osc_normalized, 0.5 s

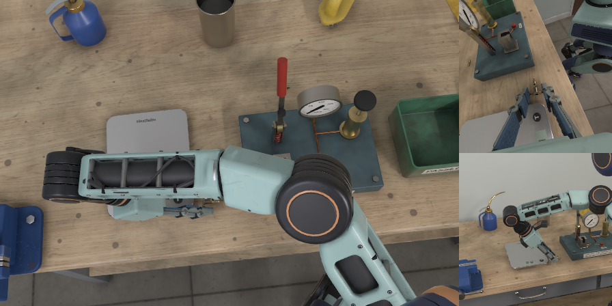R 59 483 40, 45 -42 -79, -71 -70 -3, 32. Camera -57 280 889, 25 24 -94, 63 -78 -3

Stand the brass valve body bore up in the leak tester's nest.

[0.103, -0.024, 0.181, 0.527, -0.078, -0.132, 0.61]
